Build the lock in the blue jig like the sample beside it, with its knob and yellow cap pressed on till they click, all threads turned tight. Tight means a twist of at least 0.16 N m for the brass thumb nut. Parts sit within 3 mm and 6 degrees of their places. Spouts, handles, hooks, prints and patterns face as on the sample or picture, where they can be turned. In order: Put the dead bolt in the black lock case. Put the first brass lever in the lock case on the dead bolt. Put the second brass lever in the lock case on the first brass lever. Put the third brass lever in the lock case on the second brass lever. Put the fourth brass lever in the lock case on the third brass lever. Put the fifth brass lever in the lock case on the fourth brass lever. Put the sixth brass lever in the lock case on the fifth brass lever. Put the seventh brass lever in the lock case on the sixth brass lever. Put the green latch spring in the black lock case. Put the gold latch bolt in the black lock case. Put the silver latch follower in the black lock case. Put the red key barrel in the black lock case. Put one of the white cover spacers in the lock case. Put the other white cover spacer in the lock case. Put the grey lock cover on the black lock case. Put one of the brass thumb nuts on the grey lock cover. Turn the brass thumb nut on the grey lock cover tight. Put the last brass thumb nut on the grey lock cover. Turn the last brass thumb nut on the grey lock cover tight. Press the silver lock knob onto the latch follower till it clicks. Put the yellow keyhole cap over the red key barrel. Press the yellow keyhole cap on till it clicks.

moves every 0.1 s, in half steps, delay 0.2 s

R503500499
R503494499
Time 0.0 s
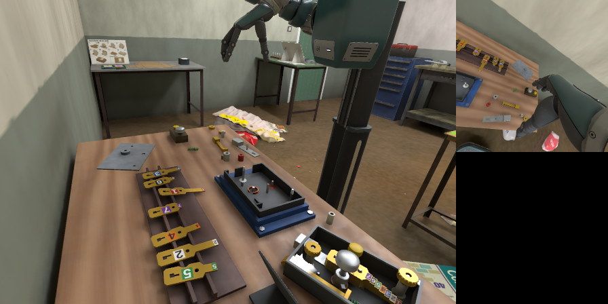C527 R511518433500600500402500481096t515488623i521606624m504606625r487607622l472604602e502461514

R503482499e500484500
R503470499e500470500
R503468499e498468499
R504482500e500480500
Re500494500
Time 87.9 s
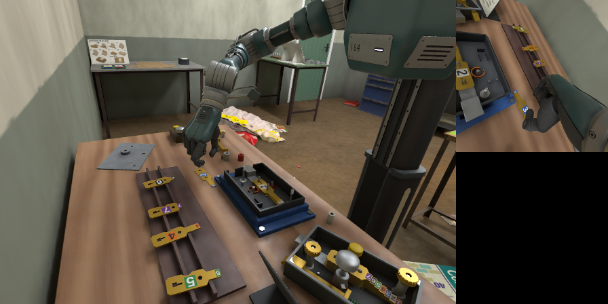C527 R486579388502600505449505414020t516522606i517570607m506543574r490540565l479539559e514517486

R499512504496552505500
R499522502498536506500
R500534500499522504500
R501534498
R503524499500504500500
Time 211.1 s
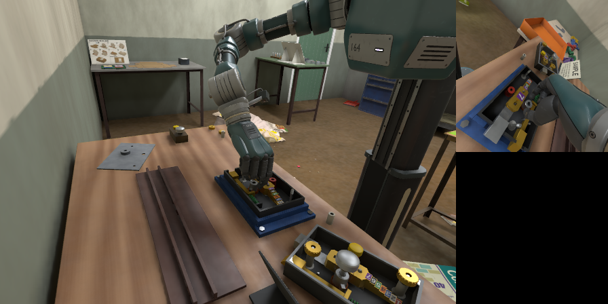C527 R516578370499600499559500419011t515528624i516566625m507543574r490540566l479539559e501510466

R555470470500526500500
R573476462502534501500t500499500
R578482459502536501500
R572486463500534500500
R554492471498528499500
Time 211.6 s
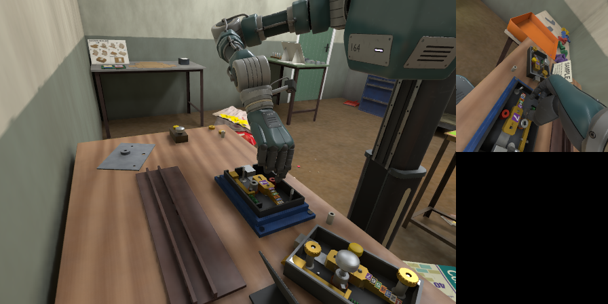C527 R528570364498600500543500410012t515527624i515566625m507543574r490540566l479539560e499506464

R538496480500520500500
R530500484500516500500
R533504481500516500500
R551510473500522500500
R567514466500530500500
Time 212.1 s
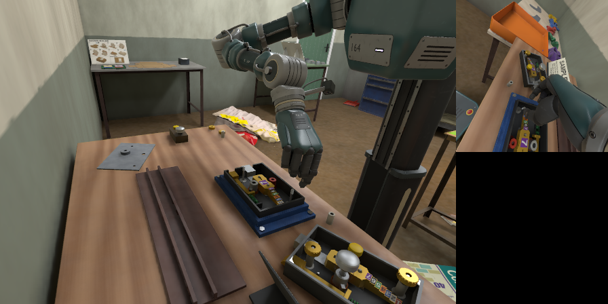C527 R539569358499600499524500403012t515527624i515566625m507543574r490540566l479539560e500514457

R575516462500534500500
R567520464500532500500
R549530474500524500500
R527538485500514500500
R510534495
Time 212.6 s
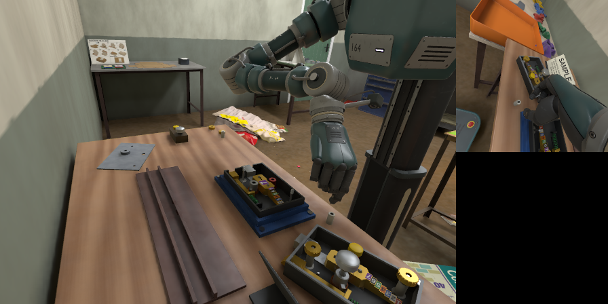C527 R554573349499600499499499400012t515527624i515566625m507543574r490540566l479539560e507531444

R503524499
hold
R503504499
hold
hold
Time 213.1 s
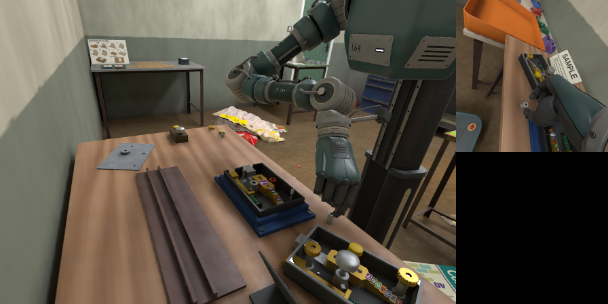C527 R556579348499600499495499400012t515527624i515566625m507543574r490540566l479539560e512537443

hold
R503514499
R503526499
R503528499502502501500e506506502
R501520496e503502499
hold
R503506499
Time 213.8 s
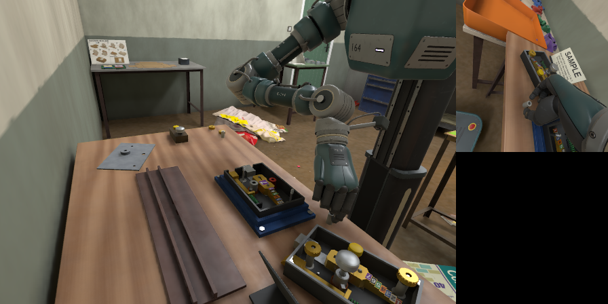C527 R556583349499600500494500400012t515527624i515566625m507543574r490540566l479539560e513539443

hold
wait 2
Rt500502500i500498500
Rt500505500i501496500
hold
Rt500504500i501496500
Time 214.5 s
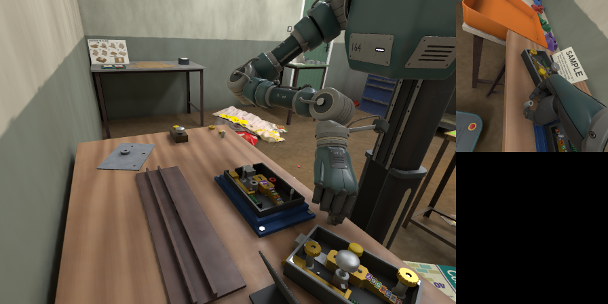C527 R556584348499600500494500400011t515528624i515565625m507543574r490540566l479539560e513539443

Rt500504500i500496500
Rt500504500i500496500
Rt500504500i500496500
Rt499504500i500496500
Rt500503499i500497499l500500499
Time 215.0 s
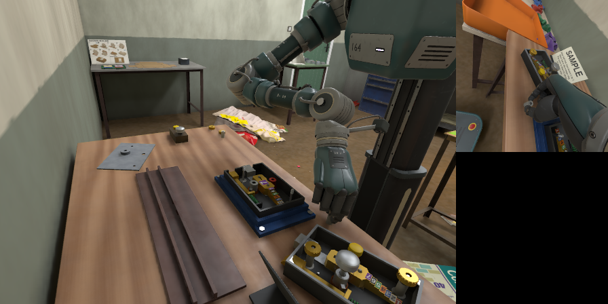C527 R556584348499600500494500400002t515534624i516560625m507543574r490540566l479539560e513539443

Rt500506498i501494498m500500497r500500497l500500497
hold
Rt501508498i501493498m500500497r500500497
Rm500500497r500500497l500500498
Rm500500497r500500497l500500498
Rm500500497l500500498
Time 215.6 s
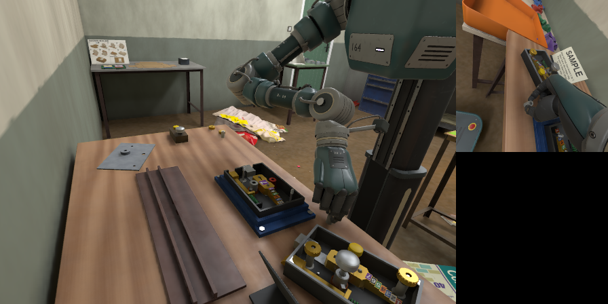C527 R556584348499600500494500400000t515535624i516559625m507543571r490540563l479539557e513539443

Rm500500497r500501498l500501498
R501488498
R501468498
R492450505500502500500m500501498r499501499l500501499
R478440517500504500500
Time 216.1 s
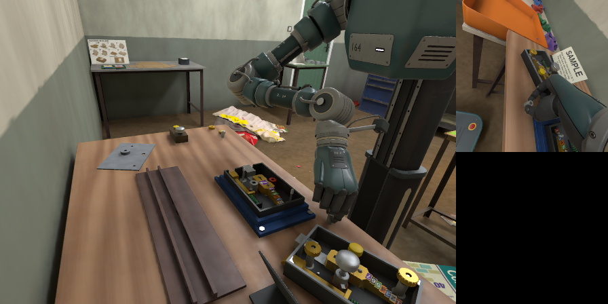C527 R556584348499600500494500400000t515536624i516559625m507543567r490540560l478540554e513539443

R463440529500506500500
R457446535500508500500
R461460530500506500500e479462539
R473474520500504500500e485470528
R477484515500504500500
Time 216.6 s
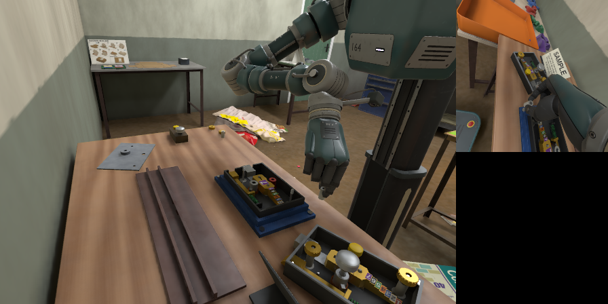C527 R549570353499600500490500400001t515536624i516559625m507544565r490541559l478541553e508532448

R472488522500506500500
R454492536502508501500
R436494550502512501500
R421496562500514500500
R412496567500516500500
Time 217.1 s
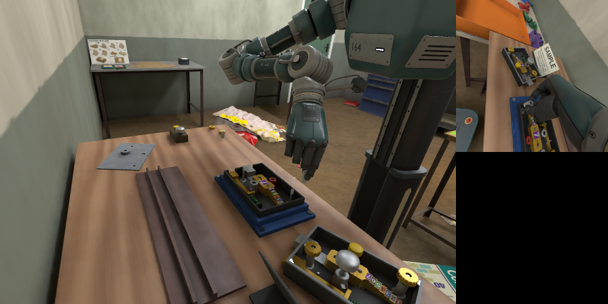C527 R540565360499600500485500401001t515536624i516559625m507544565r490541559l478541553e506525458

R412498567500516500500
R417500560500514500500e522452583
R432504549500512500500e522462566
R452514535502508501500e518478543
R473522520502506501500e515496527
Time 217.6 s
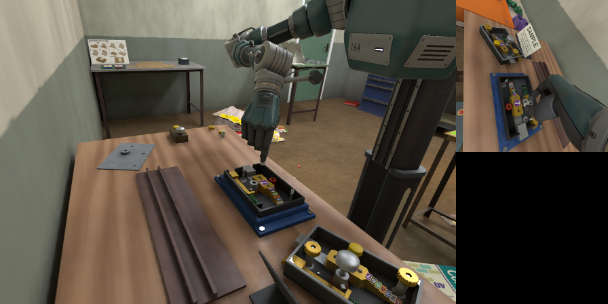C527 R519565377500600500473500404001t515536624i516559625m507544565r490541559l478541553e510515482

R491522507e509504514
R500514500e506506507
Re503502503
R503502499
hold
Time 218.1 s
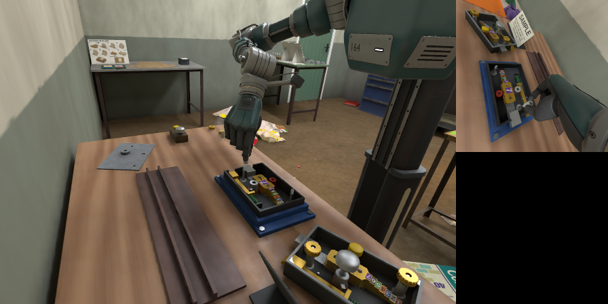C527 R512569382500600500469500405001t515536624i516559625m507544565r490541559l478541553e513513487

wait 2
R500502496499498502500
R498506495
R498510495498498499500
R497510497
R499508497
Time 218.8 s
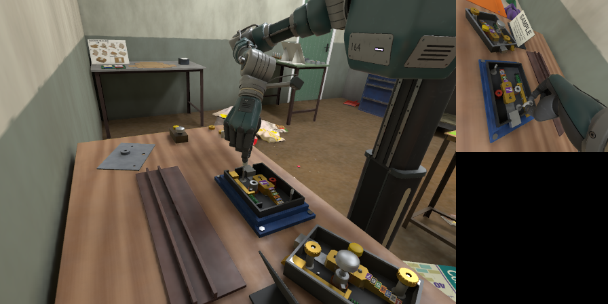C527 R511570382499600500469499405001t515536624i516559625m507544565r490541559l478541553e513513487

R501506498
R503504497
hold
hold
hold
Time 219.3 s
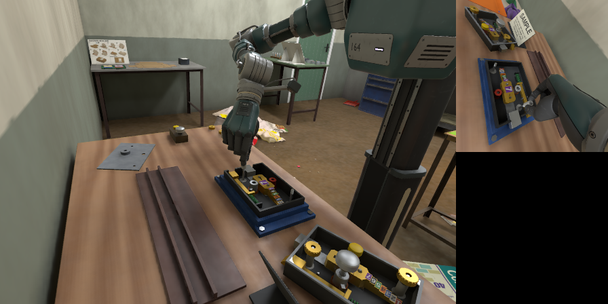C527 R511572381500600499470499405001t515536624i516559625m507544565r490541559l478541553e513514487

hold
R503512499
R503526499
R503534499502498501500
R503532497
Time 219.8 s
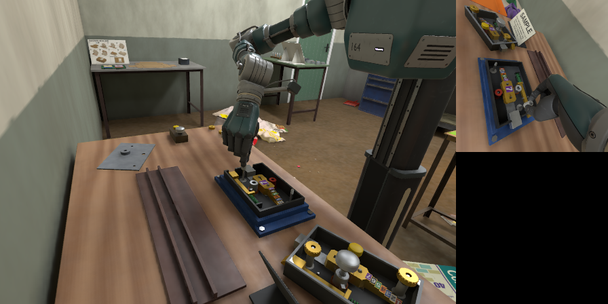C527 R511573381500600499470499405001t515536624i516559625m507544565r490541559l478541553e513514487

R503524499499498502500
R503514499
R501504498
hold
hold
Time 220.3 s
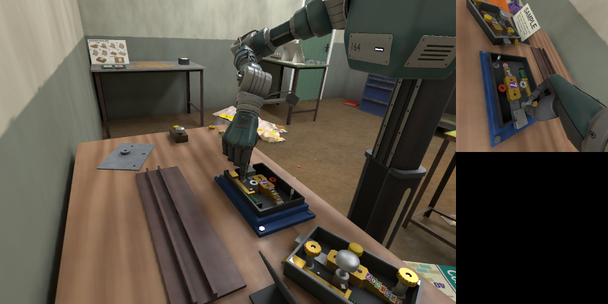C527 R511579381499600499471499404001t515536624i516559625m507544565r490541559l478541553e515518487

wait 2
Rt500503499i500496499
Rt500501500i500501500
Rt500499500
Rt500498500i500502500
Rt500498500i500502500
Rt500497500i499503500
Rt500495500i499504500m500499503r500500502l500499502
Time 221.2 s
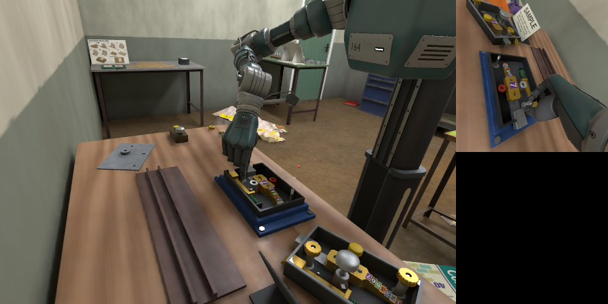C527 R511579381499600499471499404003t515534625i516560626m507544565r490541559l478541553e515518486

Rt500494500m500498504l500499504
Rt500494500m500498505l500499503
Rt500494500m500498504r500500502
Rt500494500m499500502r500500502l501500502
R504498501m499500502
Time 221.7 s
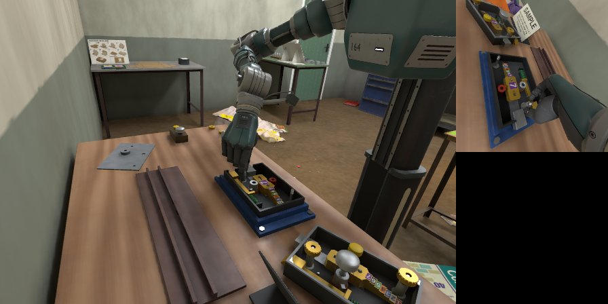C527 R510579381499600499471499404007t515531624i515564626m507543569r490541561l478540556e515518486

Rt499495501r500500502
R502496501t499495501m500500502r500500502
R501496498t498496501m500501502r500500502l500499501
R501494498t498497501r500500502
hold
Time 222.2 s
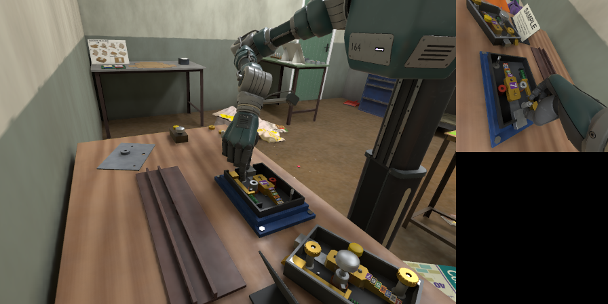C527 R511579381499600499471499404010t516528624i515565626m506542572r490541563l478540558e515518487

R501494498m500501501r500499501l501500501
Rt497500501m500501501r500499501
Rt497501500
hold
Rt496502499
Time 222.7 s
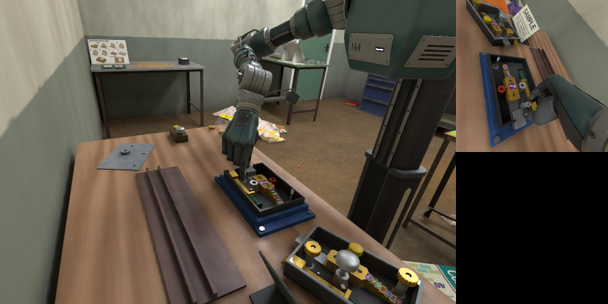C527 R511578381499600499471499404013t516525625i515565626m506543574r490540566l479539560e515517487

Rt496503499
hold
Rt496504499
Rt496505499
hold
R501498498t496505499
R501490498
R504482500t500500499
R505474498t502498500
R505472498t503498501
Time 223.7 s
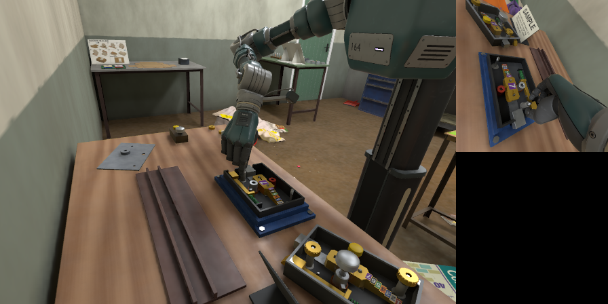C527 R510577381499600499471499404008t512531624i515565626m506543574r490540566l479539560e514517487

R503476499
R503480499
hold
hold
hold
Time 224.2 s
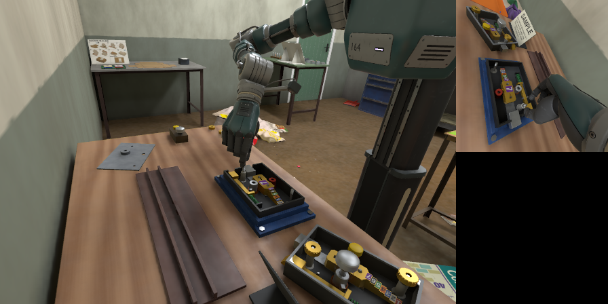C527 R511572381499600499471499404010t515529625i515565626m506543574r490540566l479539560e513514487

hold
R501498496e506512502
Re520534503
Re530548505
R504500500e535550503
Re536552501
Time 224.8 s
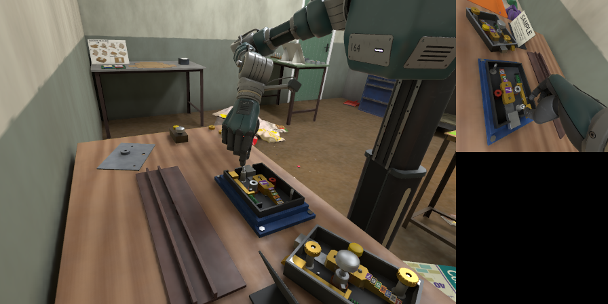C527 R511571381499600499471499404010t515529625i515565626m506543574r490540566l479539560e515517487

Re537552497
Re538552495
Re534544494
hold
hold
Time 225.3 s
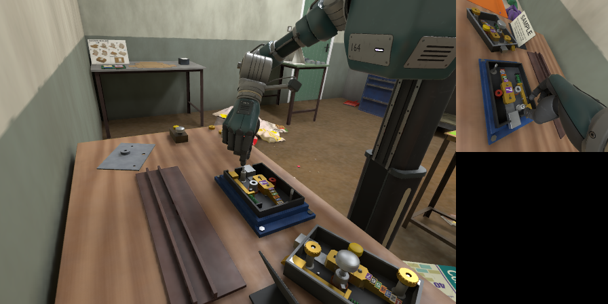C527 R511571381499600499471499404010t515529625i515565626m506543574r490540566l479539560e524530487

R501500498
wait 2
R501490509t500499500
R498480523500502500500t500498500i500502500
R492482548500506500500
R488490570500508500500
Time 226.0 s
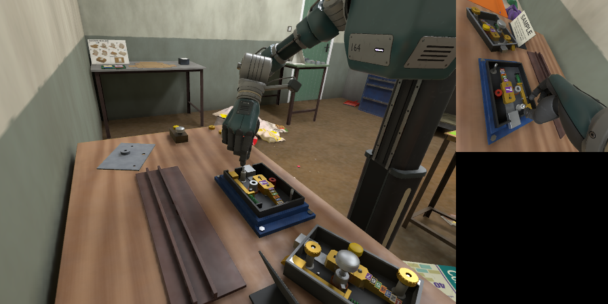C527 R511570382499600499471499404010t515529625i515565626m506543574r490540566l479539560e526533487

R486498593503510499500
R481496604502512501500
R479498610500512500500
R479498610500512500500
R479502610501512498500
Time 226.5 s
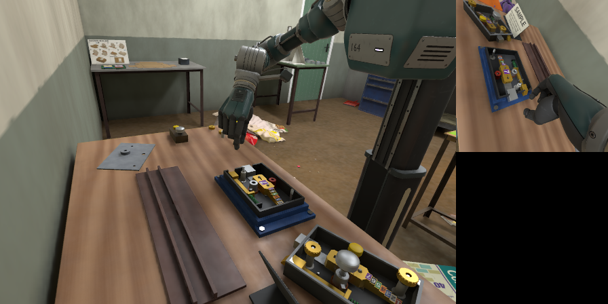C527 R507568401499600500464499407012t515527625i515566626m506544574r490540566l479539560e535521503

R480506608501512498500
R480510608500512500500
R480512608502512501500
R480514608502512501500
R481516606502512501500
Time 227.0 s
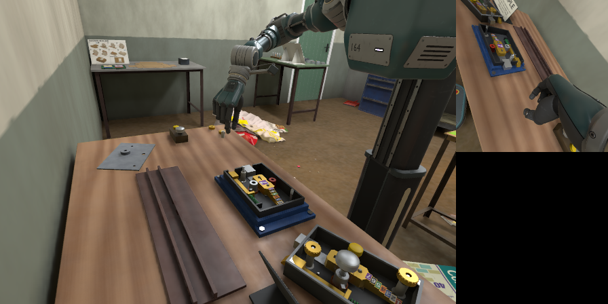C527 R501569429500600499455499411012t515527625i515566626m506544574r490540566l479539560e550498519

R482514596500512500500
R486516580500510500500
R492526555
R497536529502504501500
R501534509
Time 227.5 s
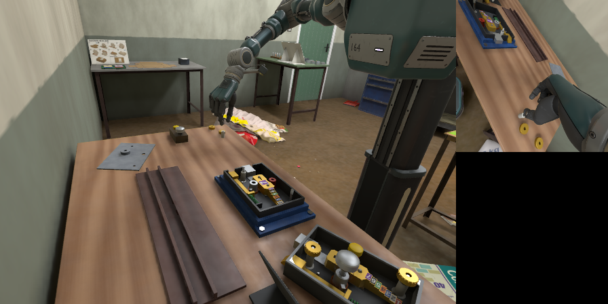C527 R496573454500600500446499416012t515527625i515566626m506544574r490540566l479539560e559482523

R500522500
R501510496
R504502495
hold
hold
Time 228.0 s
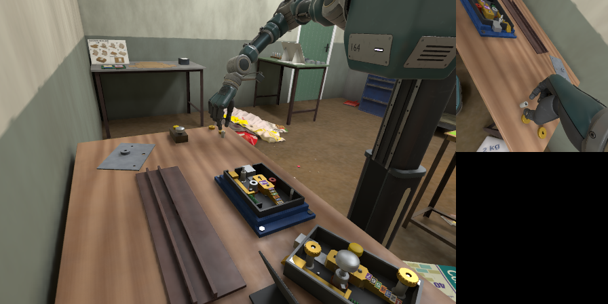C527 R495579458499600500444500417012t515527625i515566626m506544574r490540566l479539560e558484523

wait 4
R502498494
hold
hold
hold
R501514492500498500500
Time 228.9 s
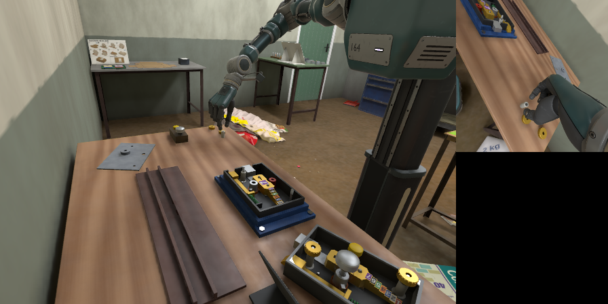C527 R495579458499600500444500417012t515527625i515566626m506544574r490540566l479539560e558484523

R500528489498498499500
R502532490
R502522494
hold
R503502497
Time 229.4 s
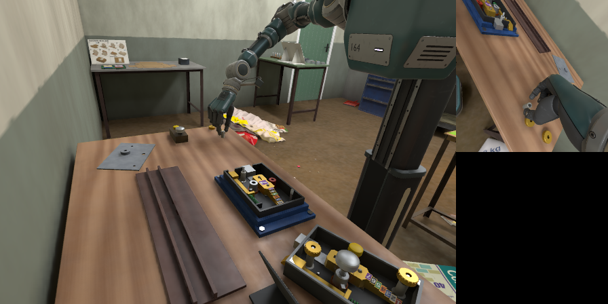C527 R495584457500600499445499416012t515527625i515566626m506544574r490540566l479539560e557488523

hold
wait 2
R501498498
R502496501502500501500
R502496501
R503498499
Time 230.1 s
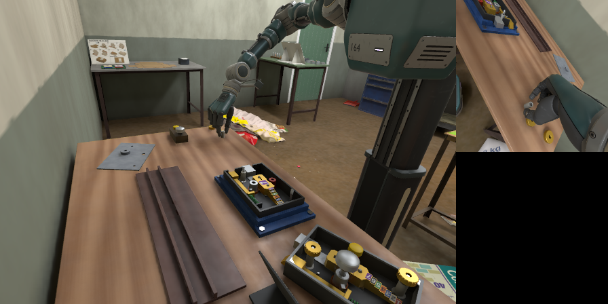C527 R495585457500600499445499416012t515527625i515566626m506544574r490540566l479539560e556489522

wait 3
Rt500507500i500494500
hold
Rt500507500i500494500
Rt500506500i501494500
Rt500506500i501494500
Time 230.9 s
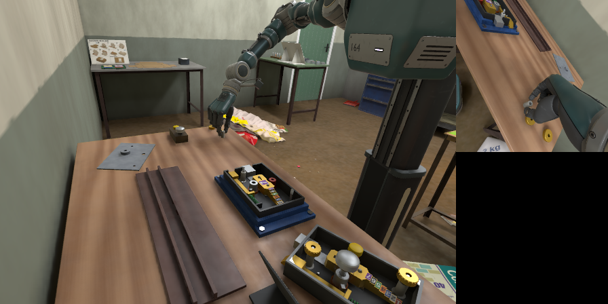C527 R495585458500600500445500416006t515532625i515562626m506544574r490540566l479539560e557488523

Rt500503499i500497499
Rt501506497i501494497m500500498r500500499l500500499
Rt501508497i501493497m500500497r500500497l500500497
Rt501509497i501492498
Rm500500497r500500497
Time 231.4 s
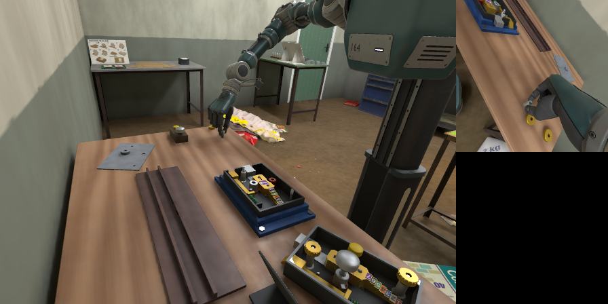C527 R495585458500600500445500416001t515535625i516559626m506544574r490540566l479539560e557488523

Rm500500497r500500497l501500498
hold
Rm500500497r500500497l501501498
R501498496t502508498m500500497r500501498l500500498
R503490499
R503480499m500500498r500501498l500501498
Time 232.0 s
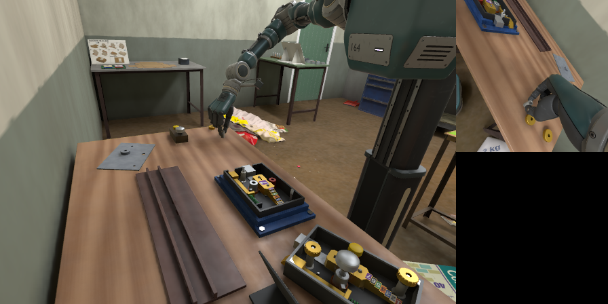C527 R495585458500600500445500416000t514536624i516559626m506544569r490540561l479540555e557488523

R503472499
R503470499502500501500
R503474499
R503478499
hold
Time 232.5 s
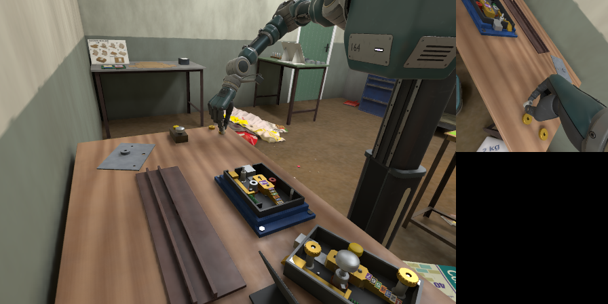C527 R495580458499600500445500416001t515536625i516559626m506544566r490541558l479541553e558485523

hold
hold
hold
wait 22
R508488486
R513476473
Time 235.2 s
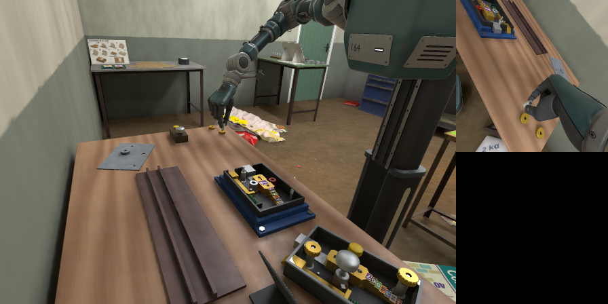C527 R495577458499600501445500416001t515536625i516559626m506544566r490541558l479541553e558483523

R523472445499496502500
R534476423499494502500
R542478403500492500500
R545478395500492500500
R548478392498492499500
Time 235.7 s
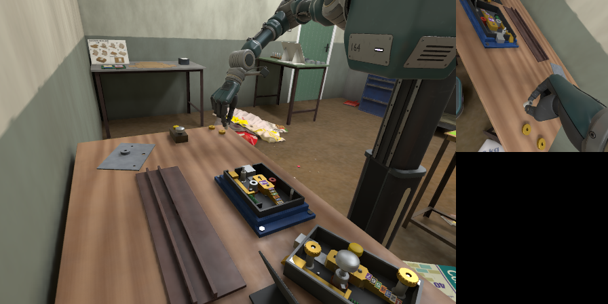C527 R499573449499600500447500415001t515536625i516559626m506544566r490541558l479541553e558484523

R549480390498492499500
R549480390500492500500
R549482390500492500500
R548484392500492500500
R548488392500492500500
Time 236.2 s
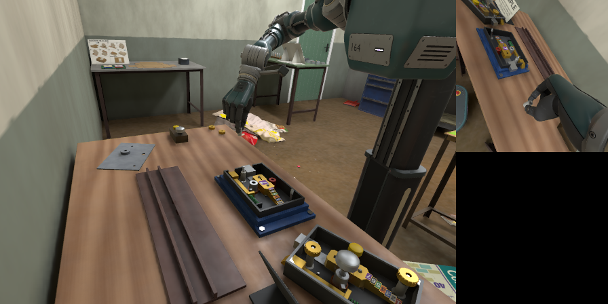C527 R509568426499600500452499412001t515536625i516559626m506544566r490541558l479541553e550501519

R548490392500490500500e444604418
R551492391500490500500e445598404
R549494390499492502500e449592393
R551496391500492500500
R551498391500492500500
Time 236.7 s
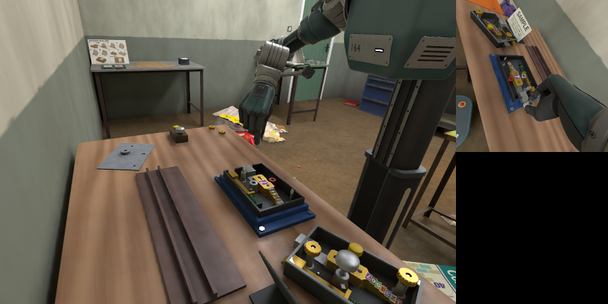C527 R521565396499600500460499408001t515536625i516559626m506544566r490541558l479541553e536528500

R550498393500492500500
R546500398500492500500
R542502409500492500500
R533512431
R524520455
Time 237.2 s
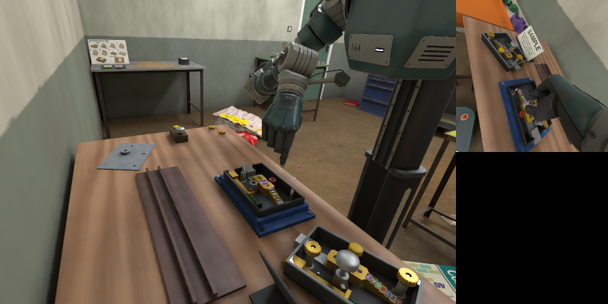C527 R533564369499600500466499406001t515536625i516559626m506544566r490541558l479541553e528546468

R512524479497498501500
R505518491
R501512498500500500500
hold
hold
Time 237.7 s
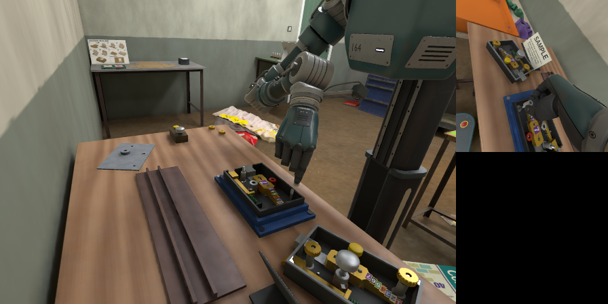C527 R538568359499600499469499405001t515536625i516559626m506544566r490541558l479541553e529551458

hold
hold
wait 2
R502500501
hold
hold
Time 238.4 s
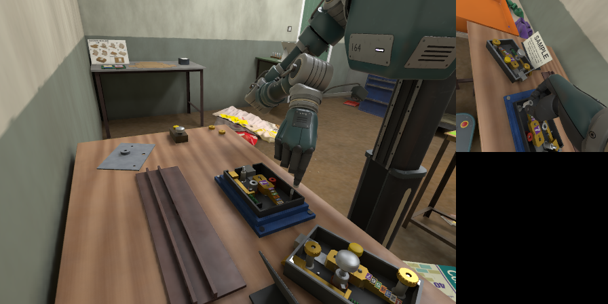C527 R537569359499600499468499405001t515536625i516559626m506544566r490541558l479541553e529551458

hold
R502500501500498500500
R501502503
R499504502502498501500
R498506499
R497508497t502507498i501491497r500501500
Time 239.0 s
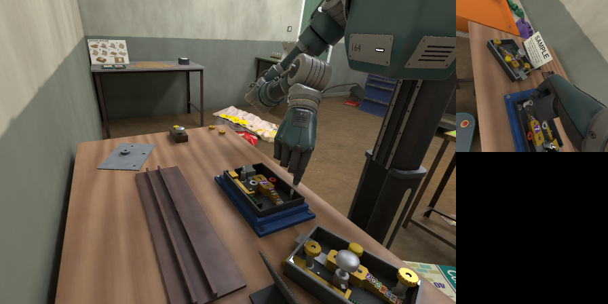C527 R537569360499600499469499405001t515536625i516559626m506544566r490541558l479541553e529551459

R498510495
R500510496
R501508498
hold
hold
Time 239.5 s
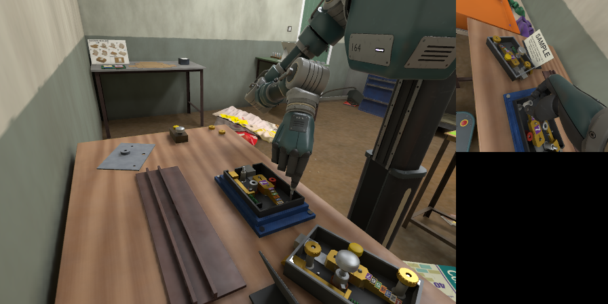C527 R536571359499600500470500405001t515535625i516558626m506544566r490542558l479541553e529551459

R503502499
hold
hold
R503514499
R503524499501498498500
R503530499
